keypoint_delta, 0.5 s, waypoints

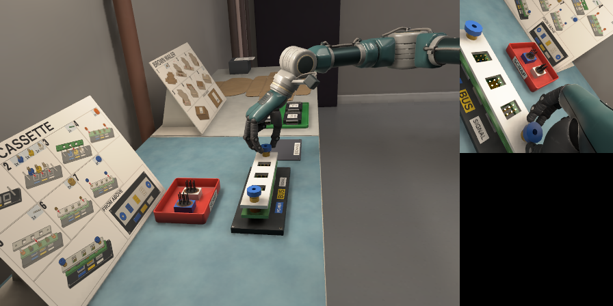R 57 382 862, 1 100 0, -95 1 -31, 25, tips 9 25 124, 25 64 125, 6 67 126, -10 43 56, -22 42 51. Base. Camera 1325, -4 42 91, 100 9 0

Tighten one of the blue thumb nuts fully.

R502472500517501505485501494t505494500i499511500m500509499r500496508l500498505 B500500500
